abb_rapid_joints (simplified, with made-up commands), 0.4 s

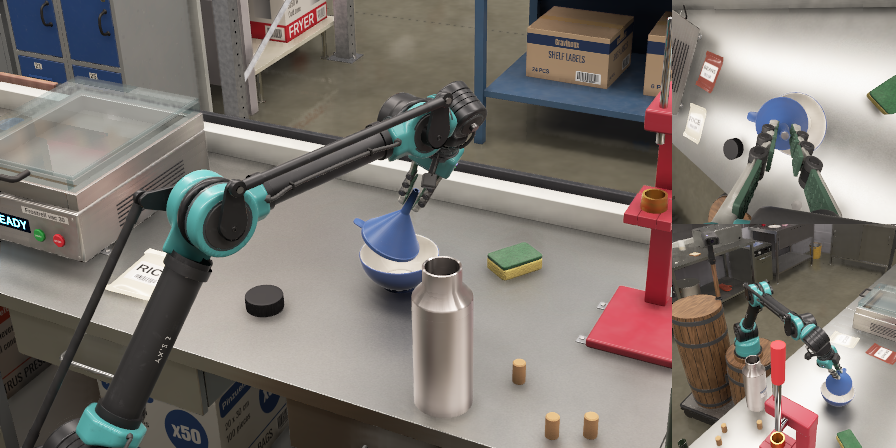R joints 37 36 87 30 91 -29, 887 -391 199, 28 41 -87, -7 -89 -44, 17. Camera -926 -851 1204, 82 28 -49, 29 -95 -6
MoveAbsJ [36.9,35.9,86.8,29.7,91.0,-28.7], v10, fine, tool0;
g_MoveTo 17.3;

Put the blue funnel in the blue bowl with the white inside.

MoveAbsJ [37.5,35.3,93.8,31.1,90.5,-29.1], v150, fine, tool0;
g_MoveTo 12.5;
